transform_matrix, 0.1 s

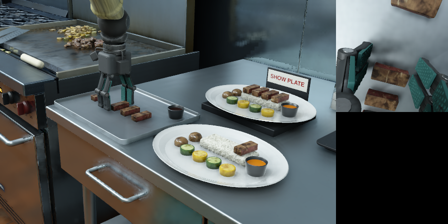R 864 -99 24, 0 0 -100, 100 5 0, 69. Camera 242 -1113 458, 58 72 -37, 78 -62 2
matrix: -0.047 0.999 0.000 0.864 0.999 0.047 0.004 -0.099 0.004 0.001 -1.000 0.024; gripper: 0.069

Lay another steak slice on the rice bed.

matrix: -0.047 0.999 0.001 0.864 0.999 0.047 0.004 -0.099 0.004 0.001 -1.000 0.024; gripper: 0.052
